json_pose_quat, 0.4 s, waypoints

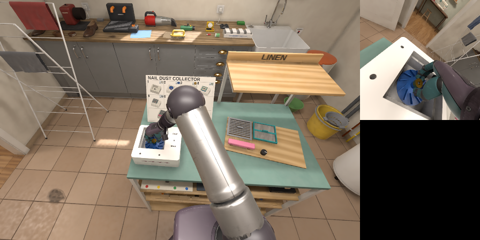R 525 328 56, 0 0 -100, 3 100 0, 25, tips 15 26 125, 24 66 126, 6 65 126, -10 40 66, -22 39 59. Base. Camera 21 159 847, 64 3 -77, 4 -100 0
{"arm": {"position": [0.525, 0.328, 0.056], "rotation": [0.000, 0.017, 1.000, 0.001], "gripper": 0.025, "thumb": [0.015, 0.026, 0.125], "index": [0.024, 0.066, 0.126], "middle": [0.006, 0.065, 0.126], "ring": [-0.010, 0.040, 0.066], "little": [-0.022, 0.039, 0.059]}, "base": [0.000, 0.000, 0.000]}

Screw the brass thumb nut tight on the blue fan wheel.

{"arm": {"position": [0.525, 0.329, 0.056], "rotation": [0.000, 0.162, 0.987, 0.001], "gripper": 0.006, "thumb": [0.015, 0.034, 0.123], "index": [0.023, 0.061, 0.124], "middle": [0.006, 0.060, 0.124], "ring": [-0.010, 0.040, 0.065], "little": [-0.021, 0.040, 0.059]}}
